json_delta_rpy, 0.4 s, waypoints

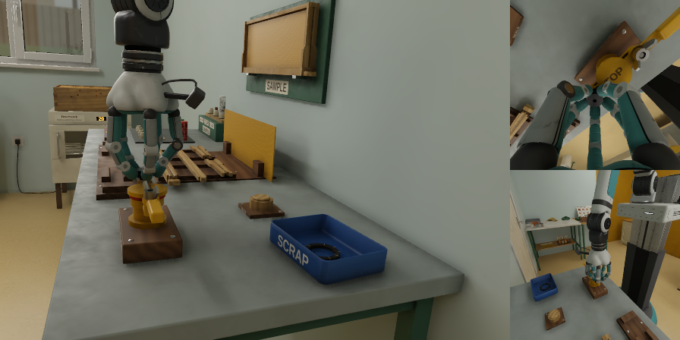R 494 147 102, 0 0 -100, -95 31 0, 22, tips 0 -20 147, 18 -6 147, 12 15 147, -11 15 147, -18 -6 147. Base. Camera 371 -467 257, 45 86 -24, 89 -45 6

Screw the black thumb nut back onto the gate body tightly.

{"arm": {"position": {"x": -0.3, "y": -0.5, "z": -0.7}, "rotation": {"roll": -0.1, "pitch": -0.2, "yaw": -47.8}, "grip": 0.04, "thumb": {"thumb_x": 0.0, "thumb_y": 12.6, "thumb_z": -5.9}, "index": {"index_x": -12.6, "index_y": 5.1, "index_z": -7.1}, "middle": {"middle_x": -9.8, "middle_y": -13.0, "middle_z": -8.4}, "ring": {"ring_x": 7.9, "ring_y": -10.9, "ring_z": -7.0}, "little": {"little_x": 13.5, "little_y": 4.1, "little_z": -8.0}}, "base": {"forward": -0.1, "left": 0.1, "turn_left": 0.0}}
